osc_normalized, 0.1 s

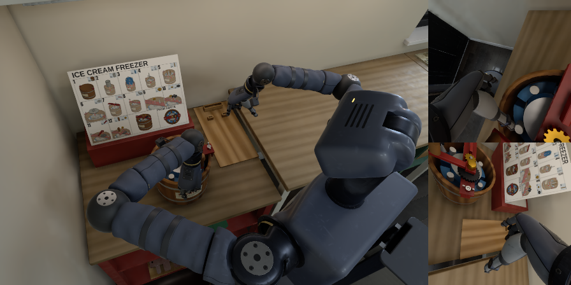R 527 -197 283, -13 -27 -95, 77 57 -27, 68, tips 15 -10 124, 15 102 125, 6 44 74, -10 40 66, -21 39 60. L 441 120 196, 24 -34 -91, 58 -70 41, 69, tips 16 10 124, 15 -104 124, 6 -44 74, -9 -40 66, -21 -39 60. Base. Camera 24 408 1063, 45 -43 -78, -63 -78 6

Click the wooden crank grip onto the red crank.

[0.000, 0.000, 0.000, 0.000, 0.000, 0.000, -0.42, 0.000, 0.000, 0.000, 0.000, 0.000, 0.000, 0.000, 0.000, 0.000, 0.000, 0.000, 0.000, 0.000, 0.000, 0.000, -0.008, 0.001, -0.050, 0.000, 0.000, 0.000, -0.43, 0.000, 0.000, 0.000, 0.000, 0.000, 0.000, 0.000, 0.000, 0.000, 0.000, 0.000, 0.000, 0.000, 0.000, 0.000, 0.000, 0.000, 0.000]
